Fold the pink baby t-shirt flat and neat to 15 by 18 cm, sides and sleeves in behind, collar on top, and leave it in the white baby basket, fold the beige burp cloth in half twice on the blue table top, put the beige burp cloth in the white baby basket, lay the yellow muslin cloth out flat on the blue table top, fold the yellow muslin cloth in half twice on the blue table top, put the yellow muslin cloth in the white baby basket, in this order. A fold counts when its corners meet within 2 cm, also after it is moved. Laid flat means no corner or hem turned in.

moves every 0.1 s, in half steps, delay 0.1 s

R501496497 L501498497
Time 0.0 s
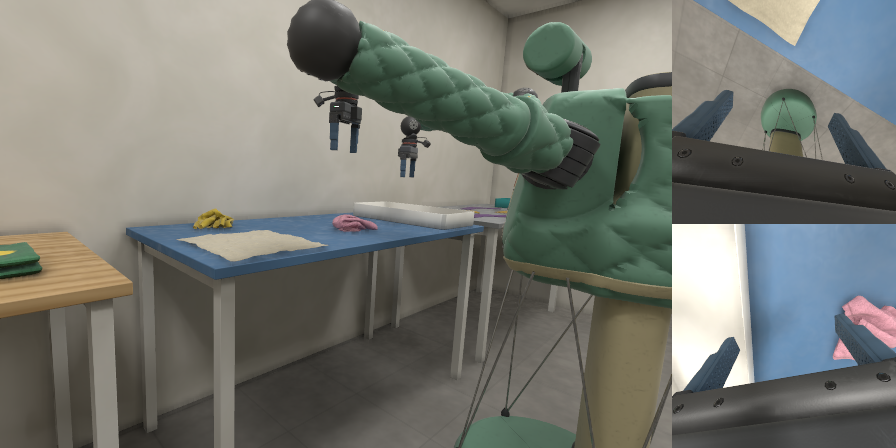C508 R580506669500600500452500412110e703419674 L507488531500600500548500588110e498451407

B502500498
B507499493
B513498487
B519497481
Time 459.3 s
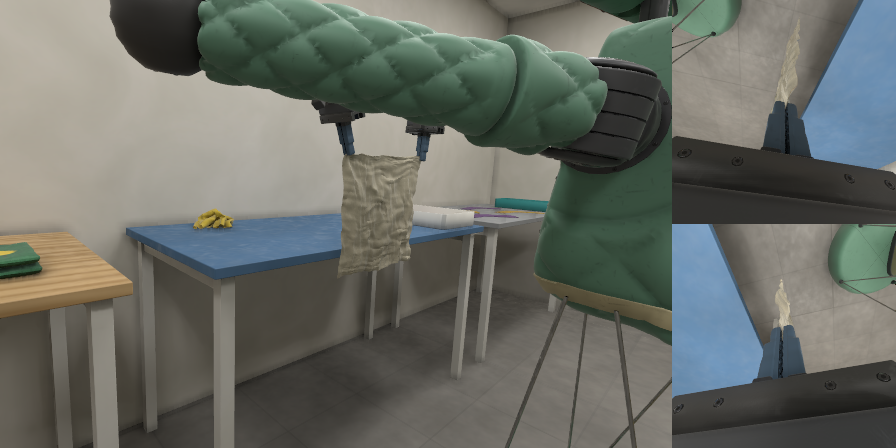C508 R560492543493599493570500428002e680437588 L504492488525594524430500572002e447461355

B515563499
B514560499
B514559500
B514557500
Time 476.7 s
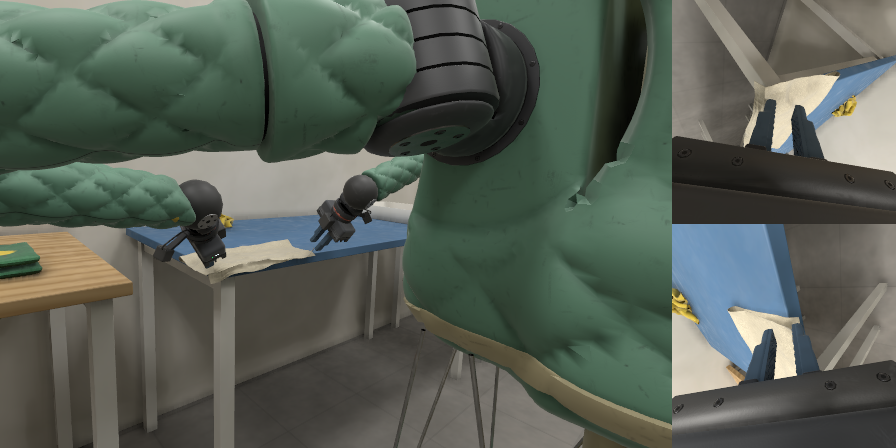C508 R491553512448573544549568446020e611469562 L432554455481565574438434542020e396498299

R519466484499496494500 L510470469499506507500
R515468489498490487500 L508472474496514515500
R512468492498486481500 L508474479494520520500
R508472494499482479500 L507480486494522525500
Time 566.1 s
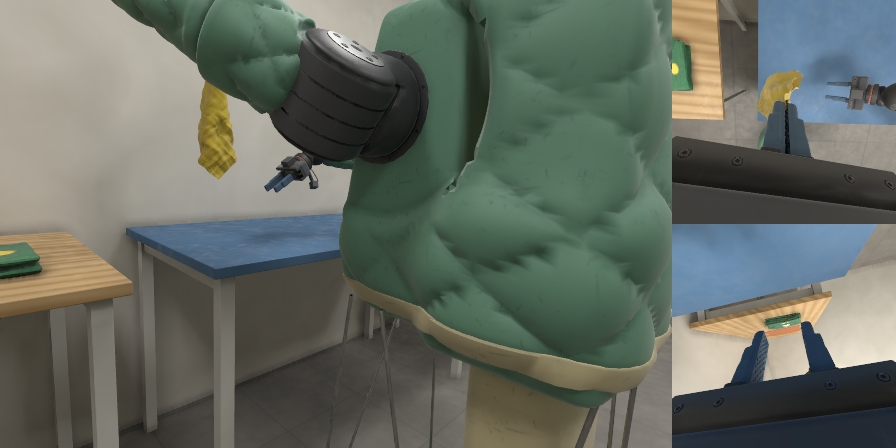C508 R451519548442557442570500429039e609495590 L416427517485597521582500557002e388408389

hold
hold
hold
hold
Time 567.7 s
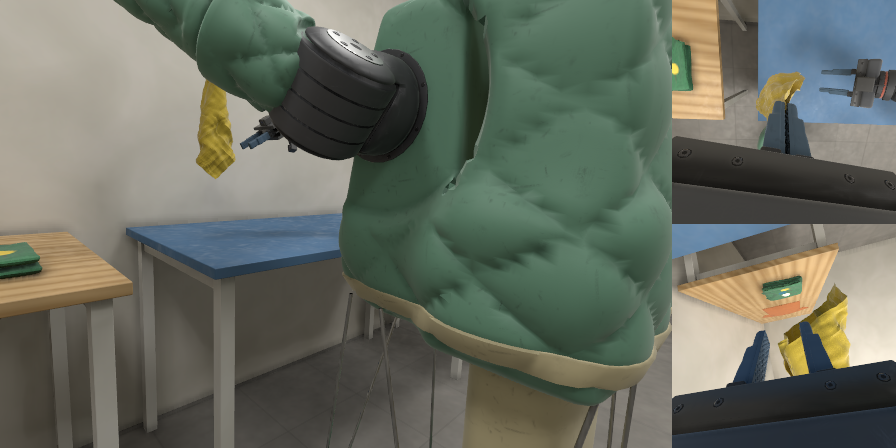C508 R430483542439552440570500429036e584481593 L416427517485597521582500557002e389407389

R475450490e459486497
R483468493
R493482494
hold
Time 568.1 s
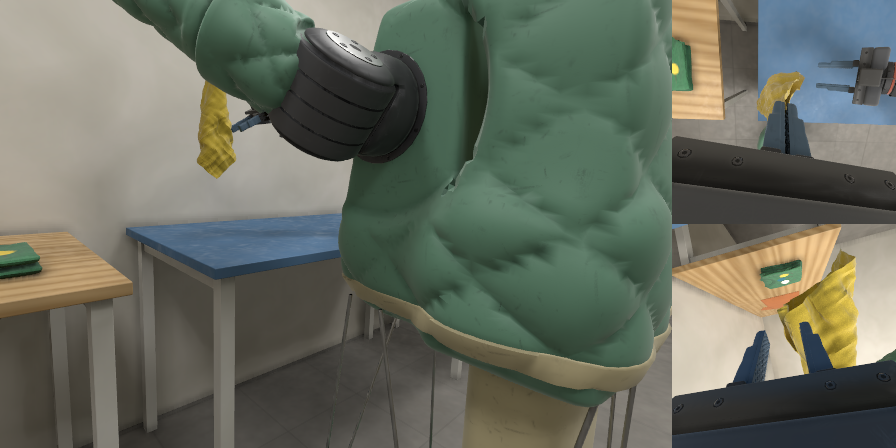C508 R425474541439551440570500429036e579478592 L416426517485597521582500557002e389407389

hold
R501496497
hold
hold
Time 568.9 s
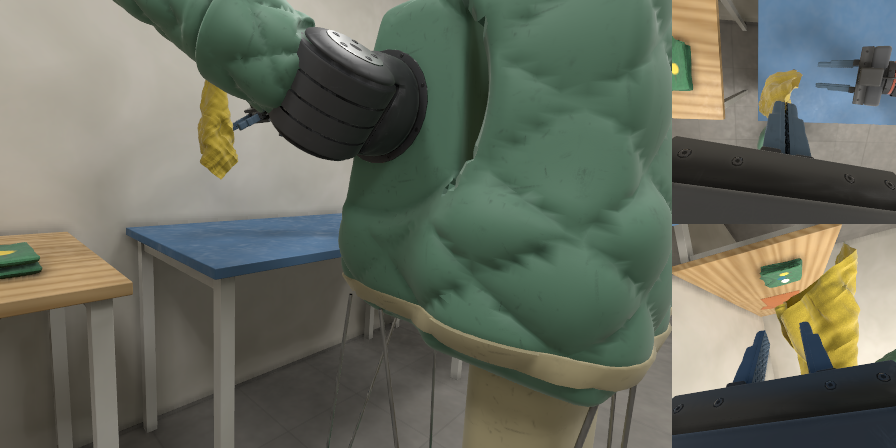C508 R425473541438550440570500429036e579478592 L416427517485597521582500557002e389407389

R487500482493500508488
R484504476492500511500
R481504474490500511500
R482506475493500508500
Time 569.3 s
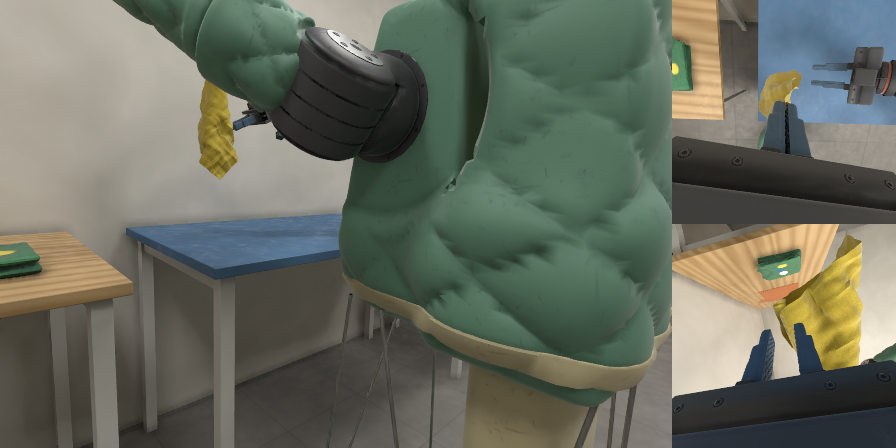C508 R422474537435543437570500429024e577484592 L416427517485597521582500557002e389407389

R483504479495500504497
R484506481497500504500e474512497
R487506482
R491502486498500501500
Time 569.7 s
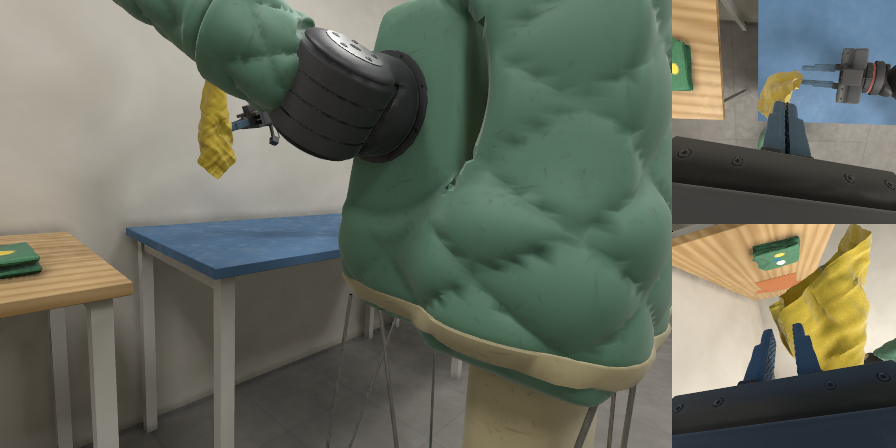C508 R418476533434539435570500429021e574486592 L416427517485597521582500557002e389407389

R493502490498500501500
hold
hold
hold
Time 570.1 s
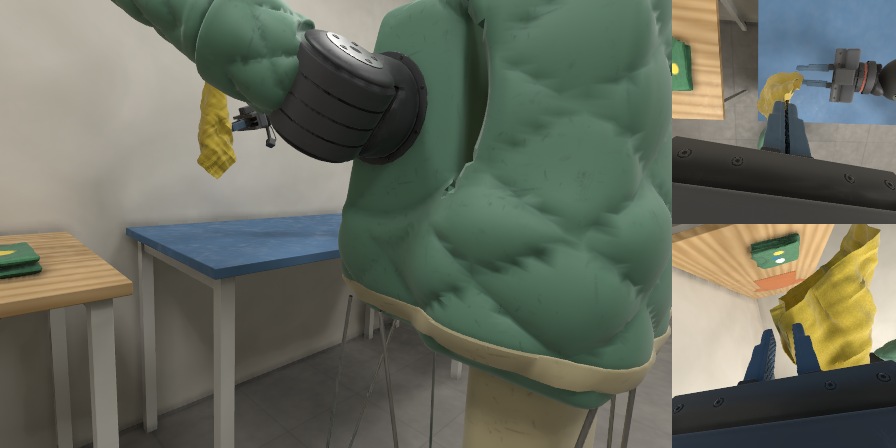C508 R416477532434538435570500429021e573487592 L416427517485597521582500557002e389407389

hold
R503496496500500500493
hold
hold
hold
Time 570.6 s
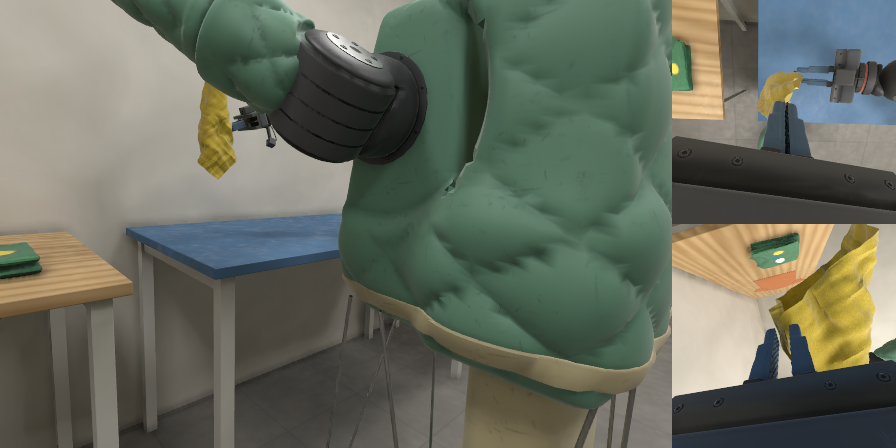C508 R417477532434538435570500429014e573487592 L416427517485597521582500557002e389407389

R501496497500500500494
R504496498
hold
hold
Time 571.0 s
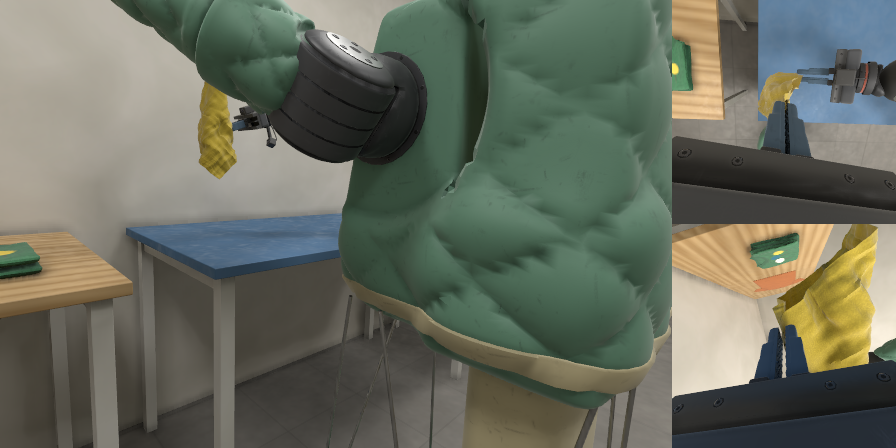C508 R417477532434537435570500429006e573487592 L416427517485597521582500557002e389407389

R501498497500500500495
hold
R503496496
hold
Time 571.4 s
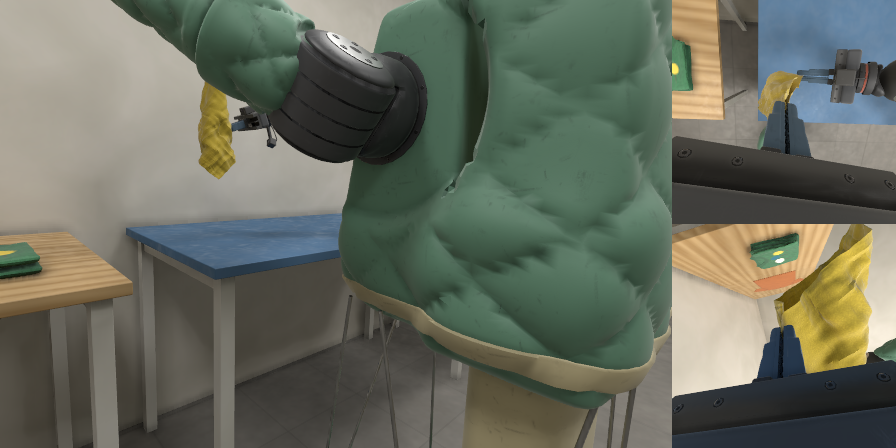C508 R417477532434537435570500429002e574487592 L416427517485597521582500557002e389407389

R501496497
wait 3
R504498498502500499500 L502500495500498500500
R508498498504500498500 L500502491499494498500
R514498498505500496500 L498506487499488498500
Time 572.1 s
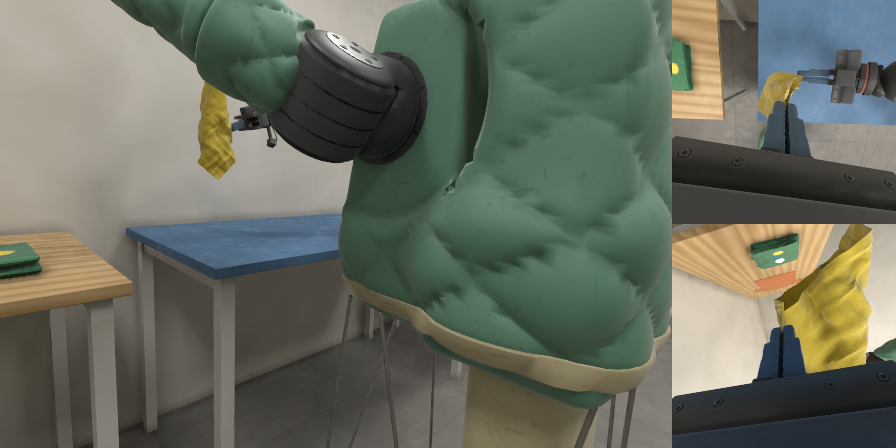C508 R418477532434538435570500429002e574486592 L416427517485597521582500558002e389407388

R517500499507500492500 L498512486500482496500
R521502499509500491500 L498518481500476496500
R525504497511500490500 L494520478497470495500
R528502498512500488500 L494522478497468495500e496502497
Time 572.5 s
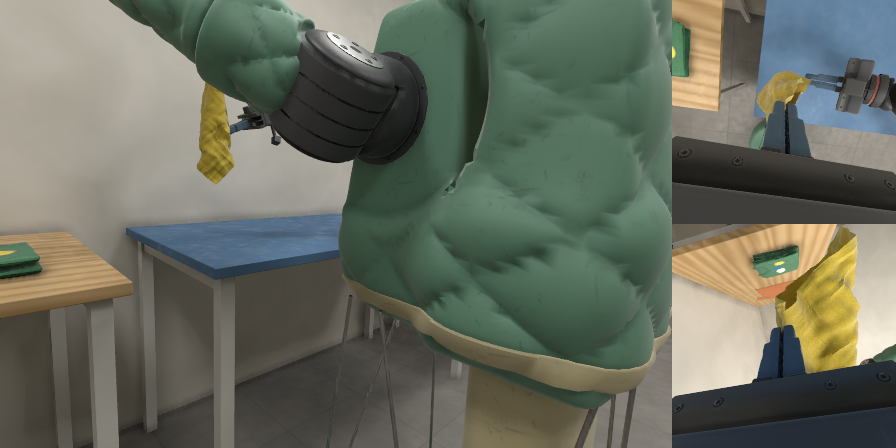C508 R422478532437547438570500428002e577482592 L415431513485597517569498572002e388408386

R529502500512500488500 L496524478499468494500
R530502499512500488500 L497524475500466496500
R530504499514500487500 L495526476498466496500
R530500497514500487500e502470499 L498526477498466496500
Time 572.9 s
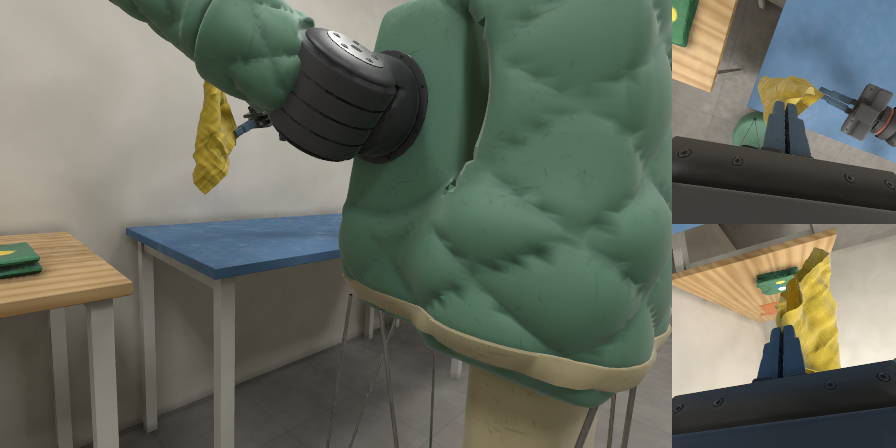C508 R428479533441556442570500428002e581475592 L414437509485598513551496586002e387408383

R528502498514500487500e502472499 L498526477500466496500
R529500500514500487500e499472498 L498526477500466496500
R529500495513500485500 L498526477500466496500
R529498495513498485500 L499528479499466494500e496506497
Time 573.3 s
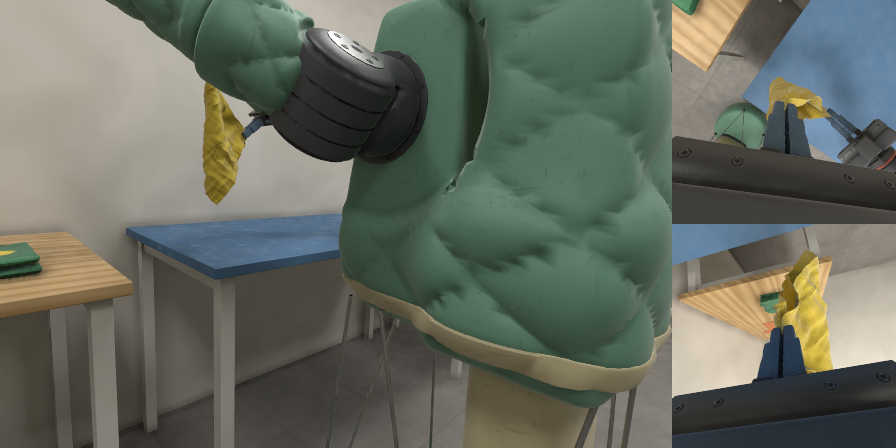C508 R434480533447567449570500428002e583468592 L413443505485598509527496596002e387408379

R526500494514498487500 L501530479499468494500
R525498492514500487500 L504532480502466495500
R524496491515500484500 L506532480504466494500
R524496491515500484500 L505534478503468492500
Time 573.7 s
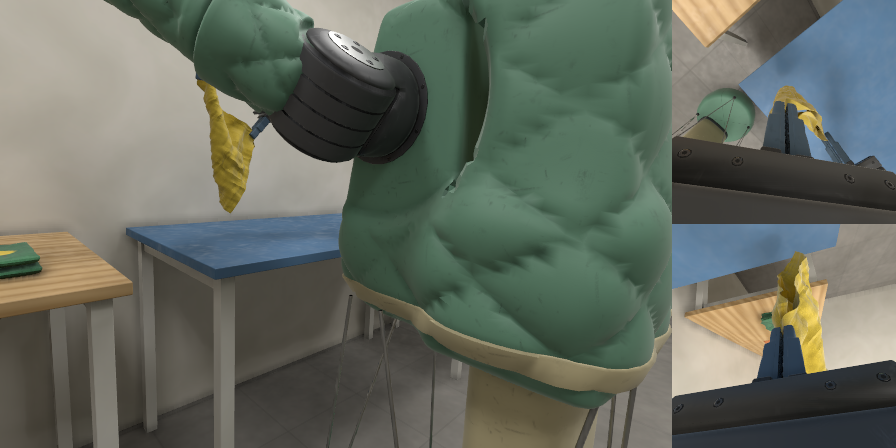C508 R440480532455577456570500428002e583462591 L413450501487599506502494600002e386409376

R525496488516500483500 L505536478502468490500
R525496488516500483500e484466494 L508538480502468490500e491514495
R524496491516500483500e481466493 L508538480503466492500
R526494490516500483500e479468492 L510538480503466492500
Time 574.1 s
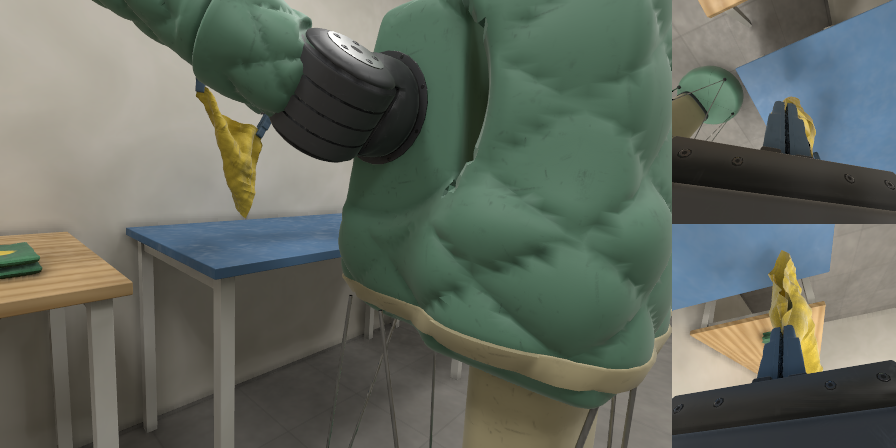C508 R446480530466588467570500428002e581453590 L415460496493600505473493596002e384412372

R525494488516500483500 L510538480502468490500
R524496486516500483500 L508538480501468488500
R523496487516500483500 L508540479501468488500
R522496490515500484500 L508538480500470491500
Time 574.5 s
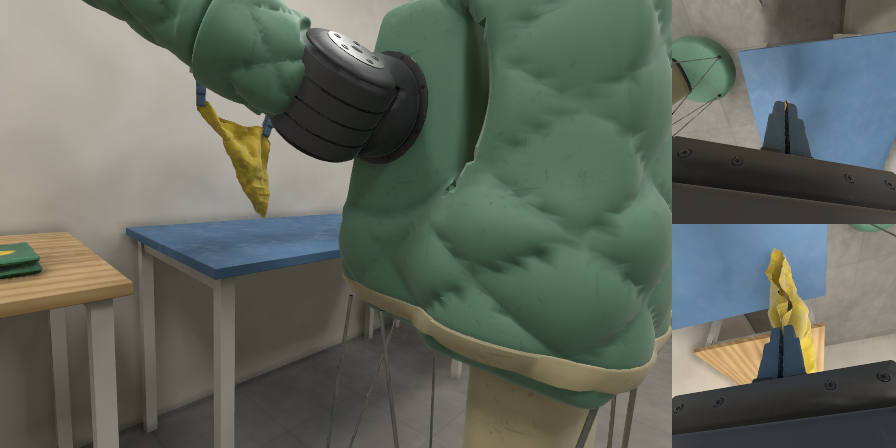C508 R451480527478595479570500428002e578446588 L416470492500600505449495586002e382416367

R523494489515500484500 L509536482500472491500e493514494
R523494491514500487500 L510530484500474491500
R519494493513498490500 L511526486499478494500
R513498494507500492500 L506518490500484496500
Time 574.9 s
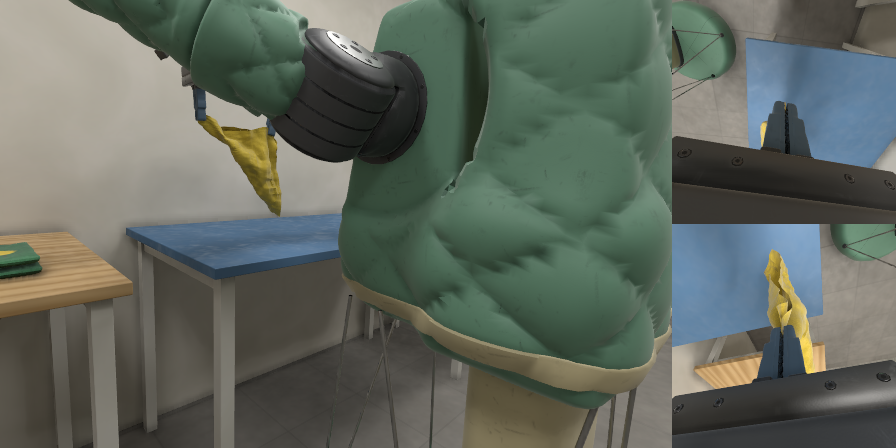C508 R455479526486598488570501428002e574441586 L418477489505600506435499576002e381418364

R509498496504500494500 L504510494501490497500
hold
hold
hold
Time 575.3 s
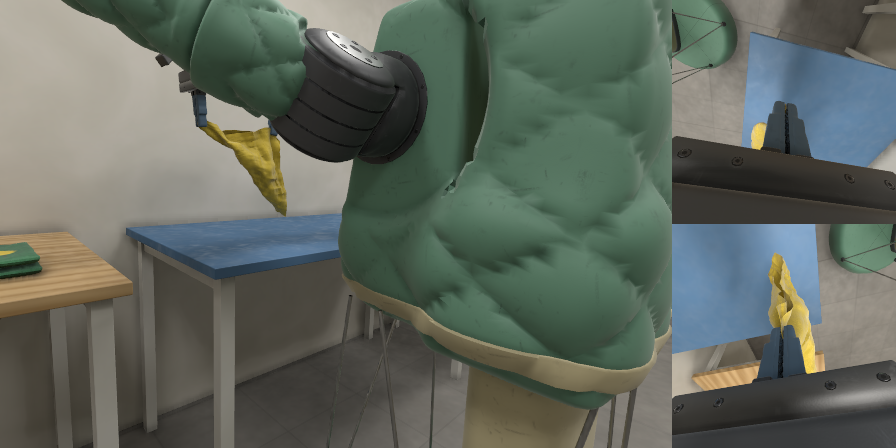C508 R456479525490599490570500429002e573439586 L418479488506600507430500572002e381419363

hold
hold
hold
hold
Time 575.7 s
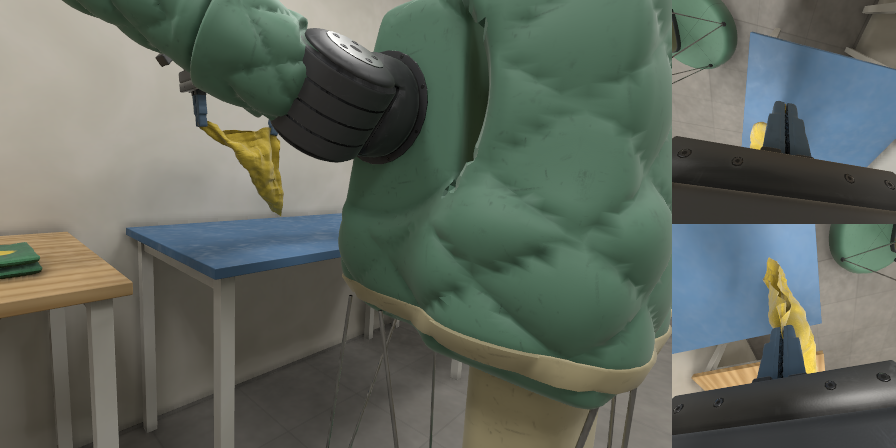C508 R456479525490599490570500429002e573440586 L418479488506600507430500572002e381419363

R504496500500500500509
R505496502
R506496504
R509498505
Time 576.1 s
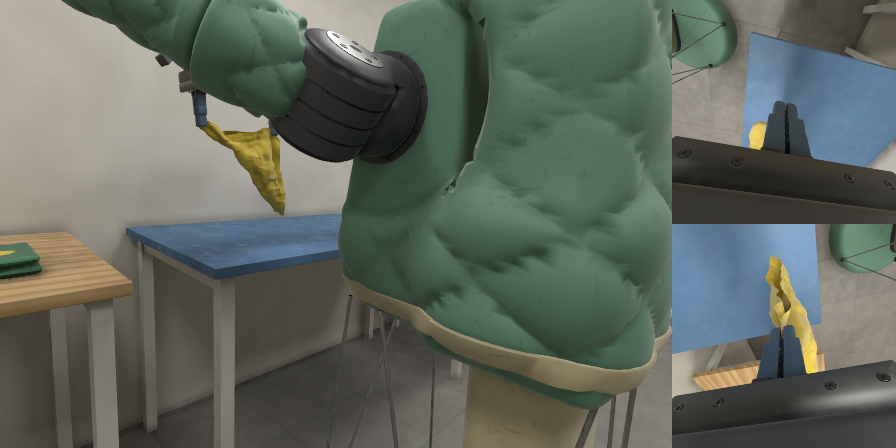C508 R456479525490599490570500429002e574440586 L418479488506600507430500572002e381419363

R509498505
R510498506e503502501
R510496506
R510496506 L501498497
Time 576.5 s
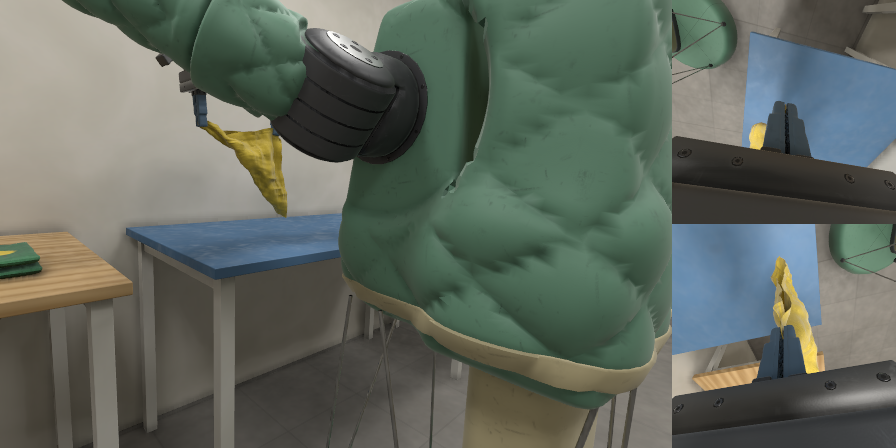C508 R457479527490599490570500429002e576439586 L419479488506600507430500572002e381419363

R510498506
R510498506
hold
hold
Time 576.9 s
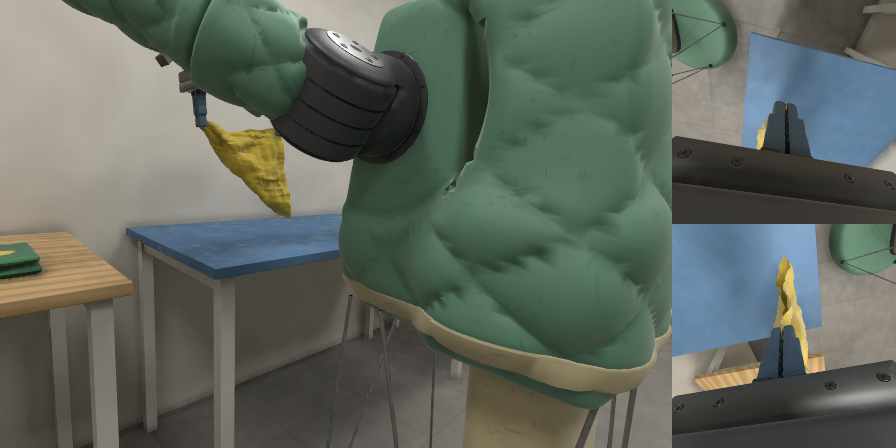C508 R459479528490599490570500429002e578440587 L418479488506600506430500572002e381419363

hold
hold
hold
R504498500
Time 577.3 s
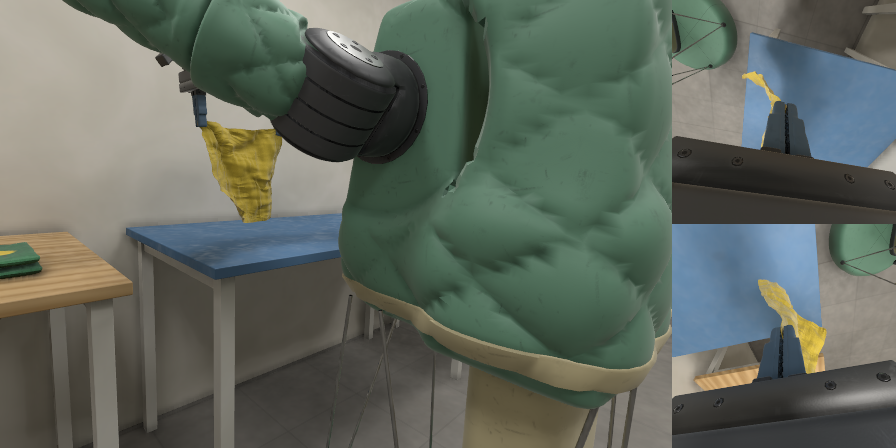C508 R459479528490599490570500429002e578440586 L418479488506600506430500572002e381419363

hold
hold
hold
R502496499
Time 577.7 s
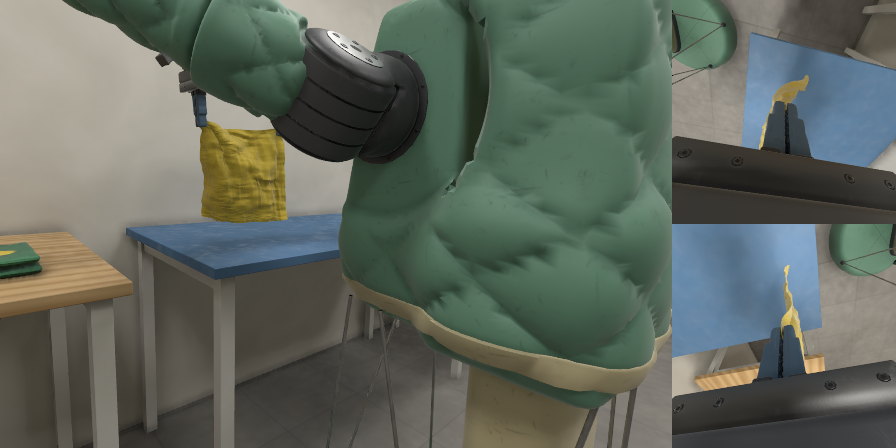C508 R459479528490599490570500429002e578440587 L418479488506600506430500572002e381419363

R502496499500500500490
R504496500
hold
R505498502
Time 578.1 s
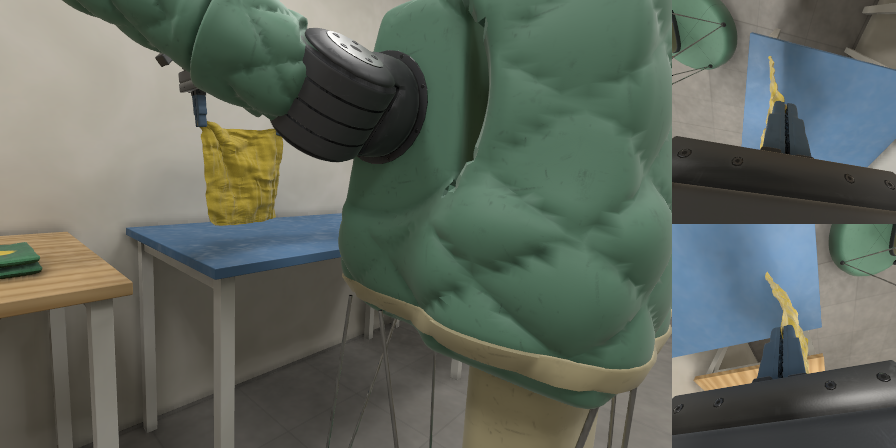C508 R459479529490599490570500429002e578440587 L418479488506600506430500572002e381419363

R506498504
R508498503
R508498503
hold
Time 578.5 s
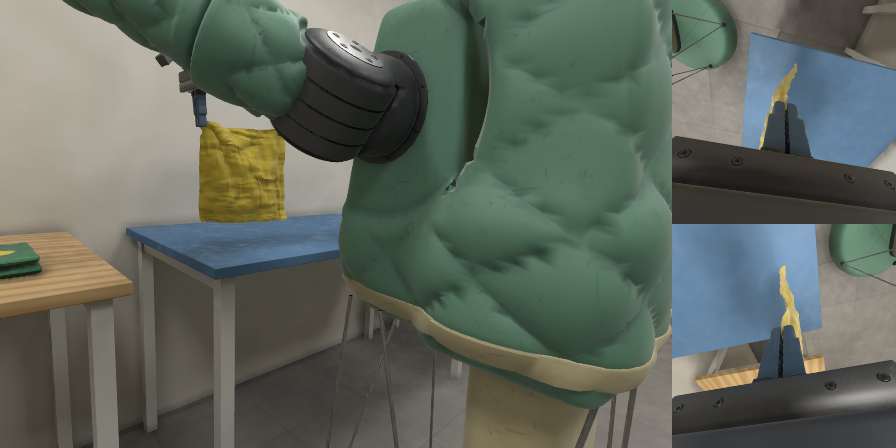C508 R460479529490599490570500429002e580441587 L418479488506600506430500572002e381419363

R502496499
hold
hold
hold
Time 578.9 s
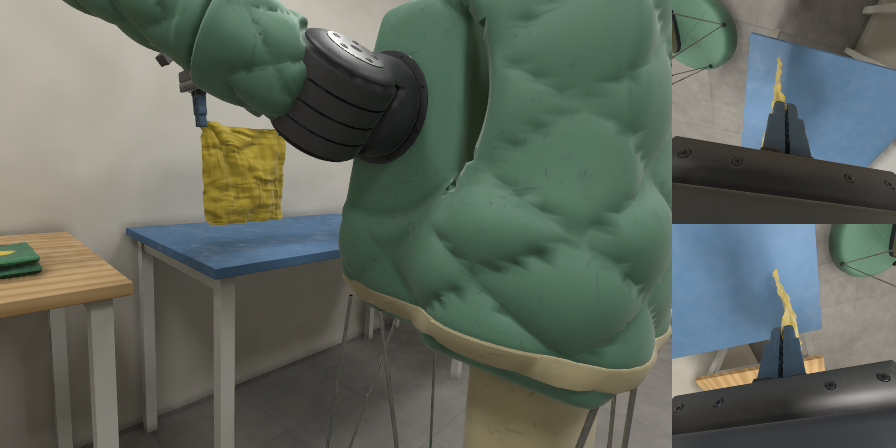C508 R461479530490599490570500429002e580441587 L418479488506600506430500572002e381419363

hold
hold
hold
hold
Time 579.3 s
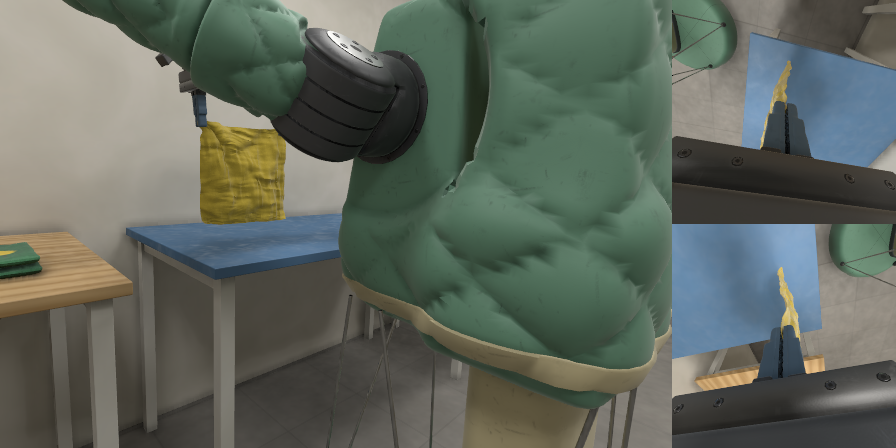C508 R461479530490599490570500429002e580441587 L418479488506600506430500572002e381419363

hold
hold
hold
hold
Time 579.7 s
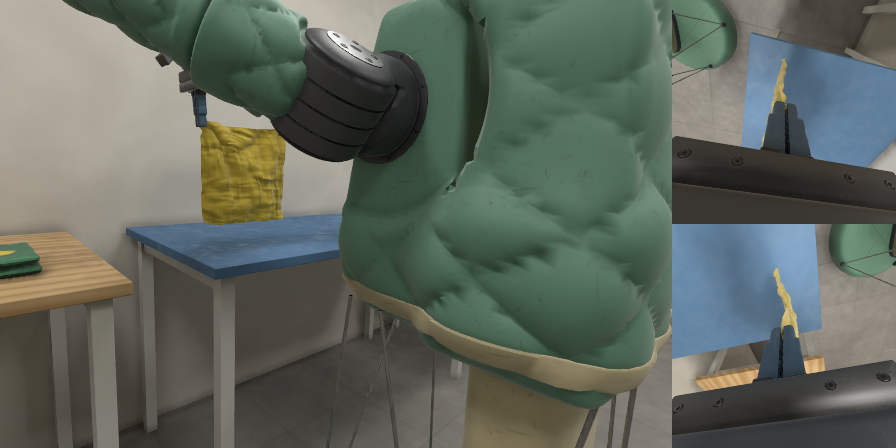C508 R461479530490599490570500429002e580441587 L418479488506600506430500572002e381419363

hold
hold
hold
hold
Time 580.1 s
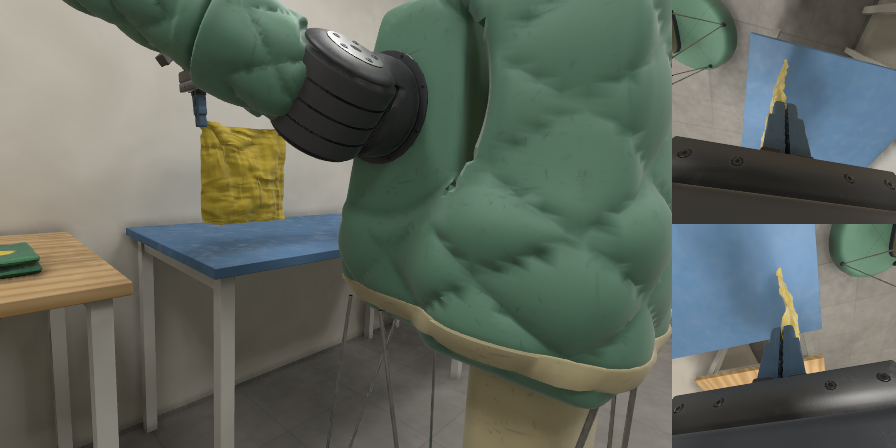C508 R461479530490599490570500429002e580441587 L418479488506600506430500572002e381419363

hold
R514502487 L514502487
R527506474 L527506474501500497500
R544512457e516504501 L544510457505500496500e495514476
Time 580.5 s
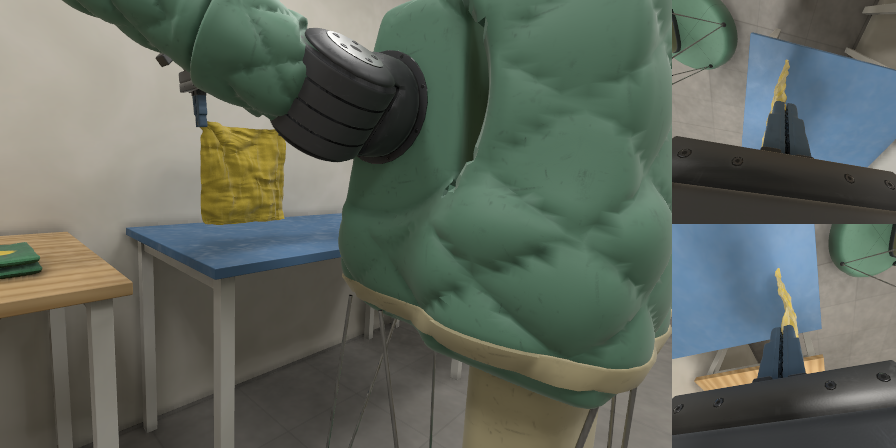C508 R462480528490599490570500429002e581441587 L420480487506600507430500572002e381420361

R556516445e521502501 L555516443505500496500e496514464
R557518444e519508502 L557520442503500496500e495516467
R555522447500500500500e515512504 L554522446503500496500e496518473
R548526453e511512504 L548526453501500497500e495516480
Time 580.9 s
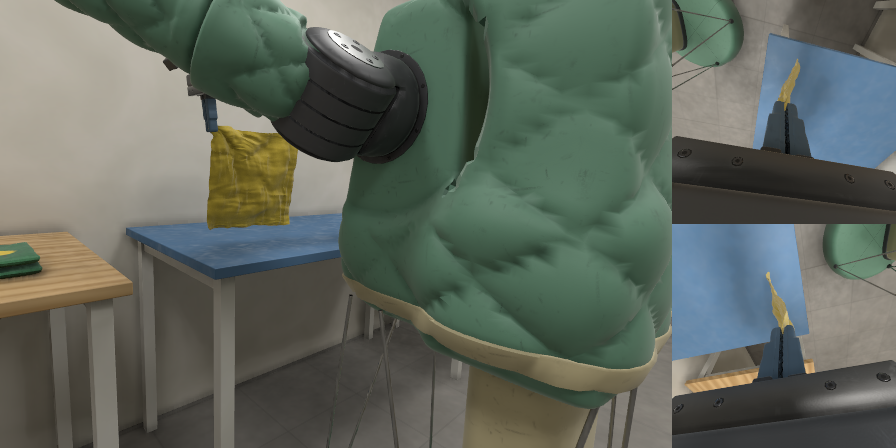C508 R474484517490599491570500429002e587441587 L431484475509599510430499572002e381423351

R544528457499500498500e508512503 L544526457498500496500e496514487
R542530458496500497500e506514504 L540530459496500497500
R539530461 L537530462496500497500
R530532470496500497500 L530532470
